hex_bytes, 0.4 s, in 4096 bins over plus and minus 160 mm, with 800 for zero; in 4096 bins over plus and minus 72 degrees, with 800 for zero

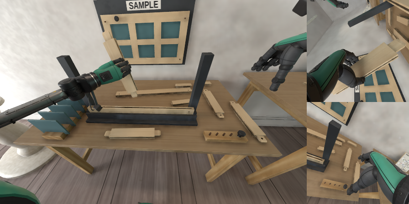R 345 160 298, -4 100 9, 26 -7 96, 96, tips 15 -12 123, 21 106 124, 4 106 125, -13 107 122, -28 104 102. L -155 201 474, 12 16 98, -96 28 8, 46, tips 15 -15 124, 21 -76 125, 4 -76 126, -12 -77 122, -27 -72 109. Base. Head 12 31. Camera 1261, -2 65 76, 100 4 0

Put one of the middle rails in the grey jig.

80080080080080080000080080080080080080080080080080080080080080080089496A6DB7D573E946AB2800800800800800800800800800800800800800800800800800800800800
